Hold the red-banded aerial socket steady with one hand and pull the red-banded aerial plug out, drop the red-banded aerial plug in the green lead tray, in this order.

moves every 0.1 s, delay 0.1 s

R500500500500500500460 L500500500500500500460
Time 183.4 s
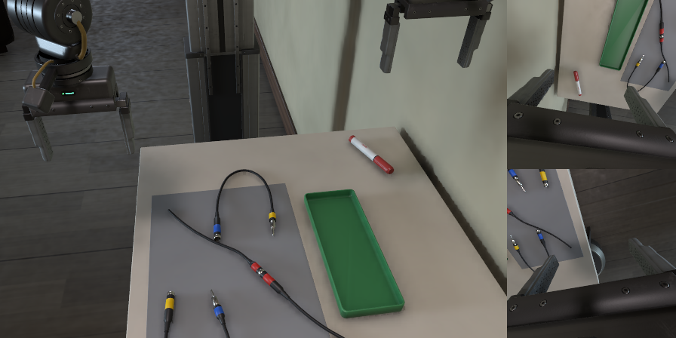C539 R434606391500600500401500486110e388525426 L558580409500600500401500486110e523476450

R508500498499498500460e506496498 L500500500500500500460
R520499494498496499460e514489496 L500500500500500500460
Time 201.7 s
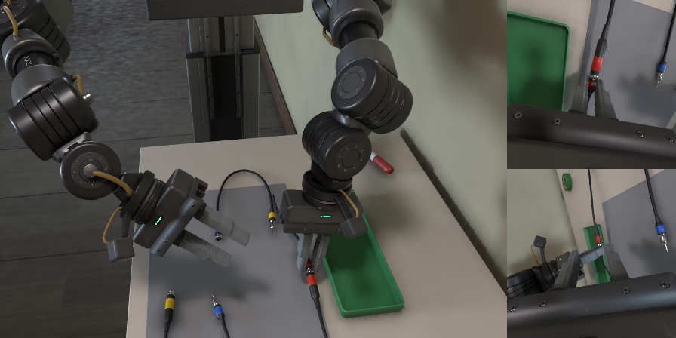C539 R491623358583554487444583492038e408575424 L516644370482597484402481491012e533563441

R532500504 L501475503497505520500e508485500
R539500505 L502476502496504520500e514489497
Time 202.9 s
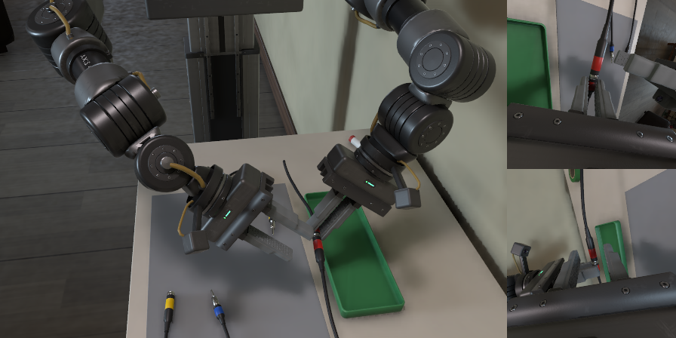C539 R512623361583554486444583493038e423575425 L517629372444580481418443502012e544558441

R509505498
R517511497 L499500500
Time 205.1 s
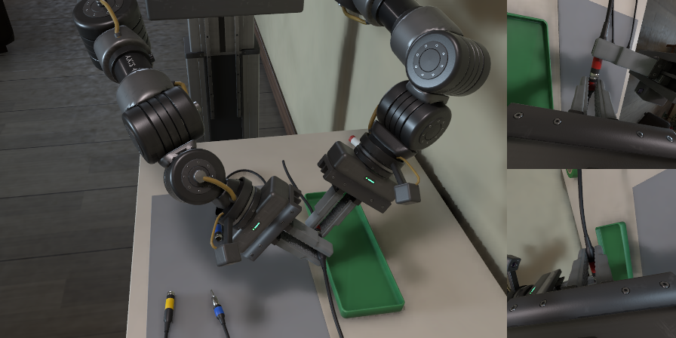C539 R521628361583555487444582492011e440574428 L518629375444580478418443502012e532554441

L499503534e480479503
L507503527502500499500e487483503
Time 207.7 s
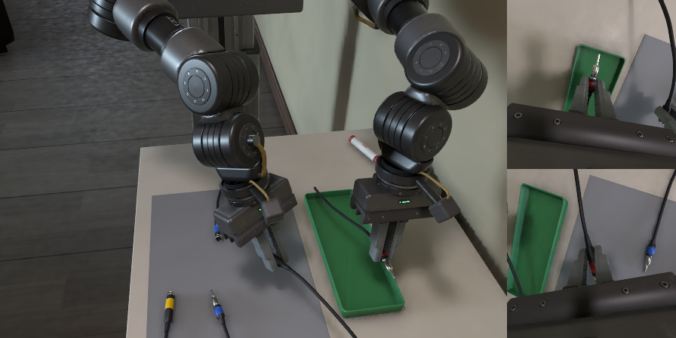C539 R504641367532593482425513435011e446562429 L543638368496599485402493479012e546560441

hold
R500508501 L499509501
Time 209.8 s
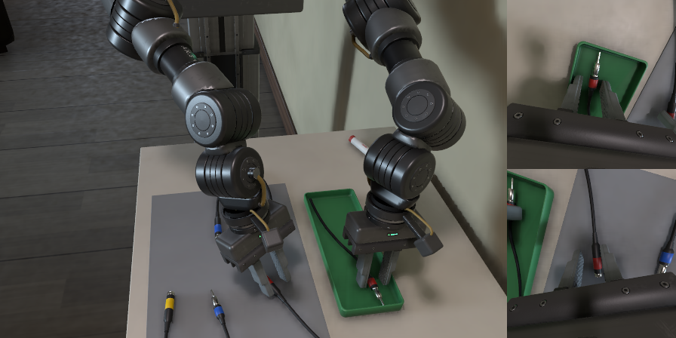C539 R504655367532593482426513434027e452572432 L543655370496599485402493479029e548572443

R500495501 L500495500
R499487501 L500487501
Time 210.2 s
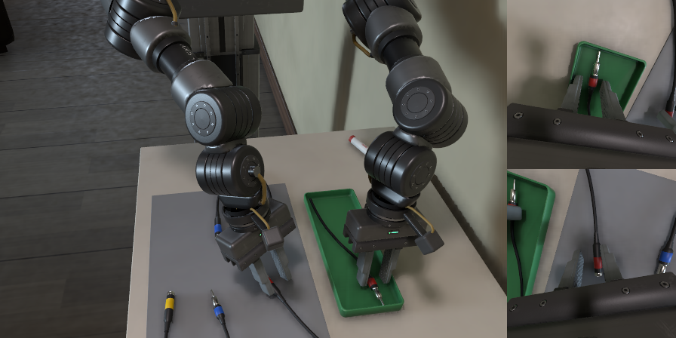C539 R504652367532593482426513434027e448568430 L543653370496599485402493480029e546568442

R496456503 L501455507
R495455503 L501454508
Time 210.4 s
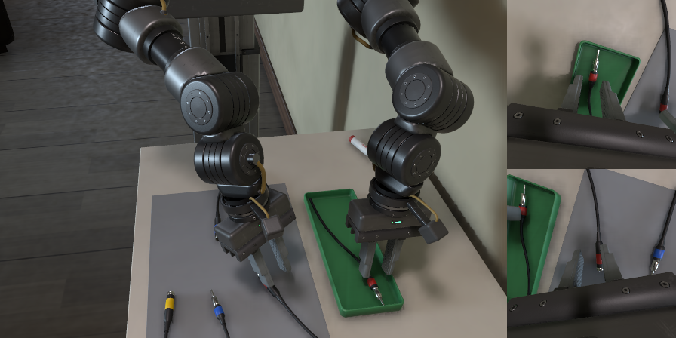C539 R504645367532593482426513434027e444562428 L543646371496599485402493480029e539561441

R497461503 L501461507
R498471502 L502471505
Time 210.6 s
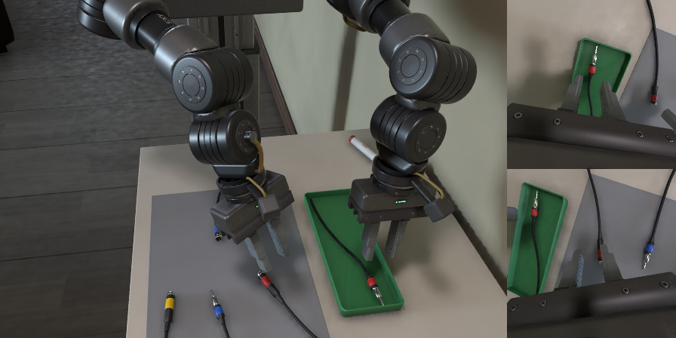C539 R503636368532593482426513434027e441557426 L543637372496599485402493480029e534554441

R500483501 L501483503
R500492500 L501492501
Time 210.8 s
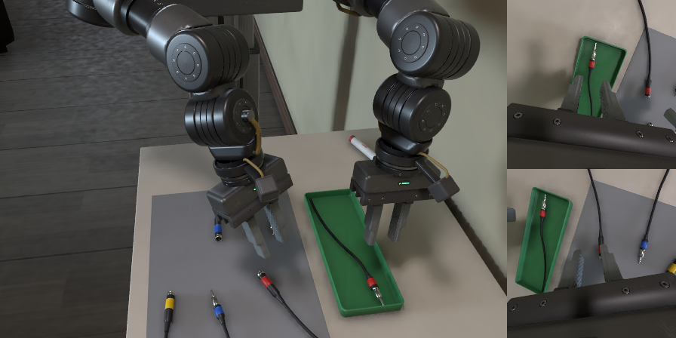C539 R503631368532593482426513434027e439554426 L544632373496599485402493479029e533552441

hold
hold
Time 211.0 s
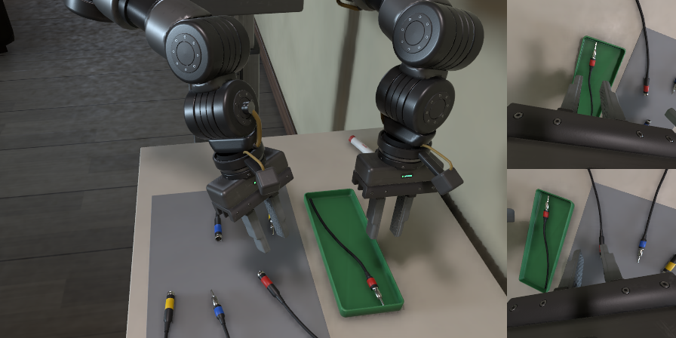C539 R503630368532593482426513434027e439554426 L544631373496599485402493479029e533551441

hold
L500500501
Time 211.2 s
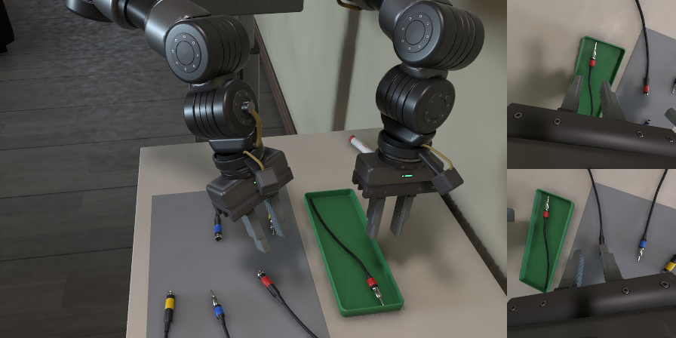C539 R503630368532593482426513434027e439554426 L544631373496599485402493480029e533551441

hold
hold
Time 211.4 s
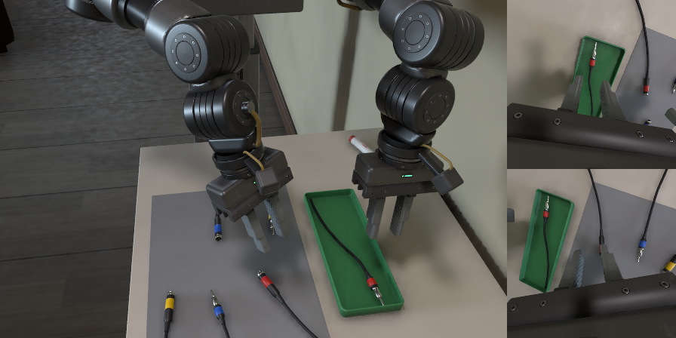C539 R503630368532593482426513434027e439554426 L544631373496599485402493479029e533551441

hold
hold
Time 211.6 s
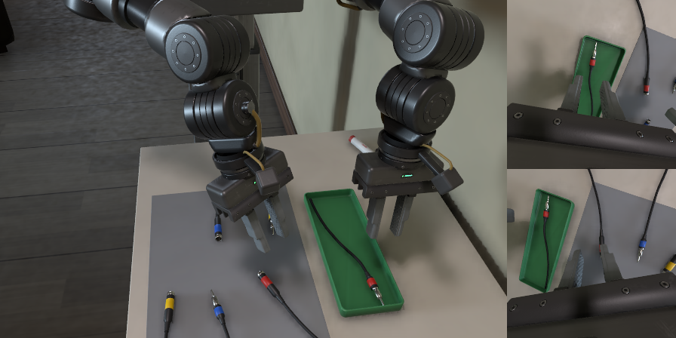C539 R503630368532593482426513434027e439554426 L544631373496599485402493480029e533551441

hold
hold
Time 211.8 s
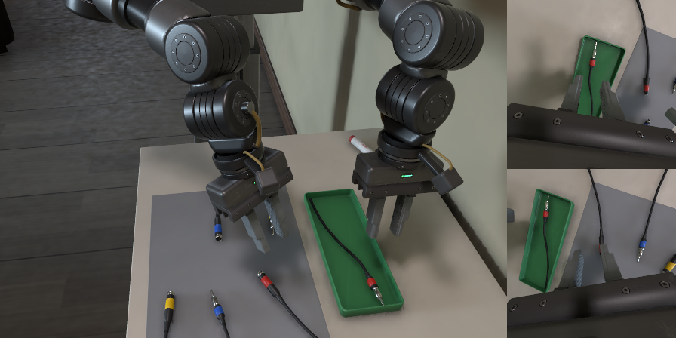C539 R503630368532593482426513434027e439554426 L544631373496599485402493480029e533551441

done
